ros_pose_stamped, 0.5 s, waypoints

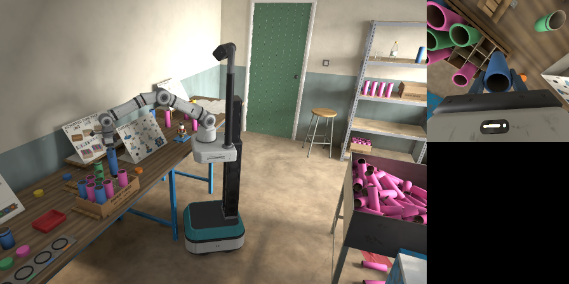R 696 275 245, 0 0 -100, 21 -98 0, 53. Base. Camera 306 1861 1057, -14 -89 -43, -99 15 1
pose: {position: {x: 0.6965, y: 0.2747, z: 0.2452}, orientation: {x: 0.994, y: 0.106, z: -0.001, w: 0.002}}
gripper: {position: 0.0530}
base: {forward: 0.0000, left: 0.0000, turn_left: 0.000}

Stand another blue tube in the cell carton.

pose: {position: {x: 0.6961, y: 0.2750, z: 0.2210}, orientation: {x: 0.994, y: 0.107, z: -0.001, w: 0.002}}
gripper: {position: 0.0502}
base: {forward: 0.0002, left: 0.0000, turn_left: 0.000}
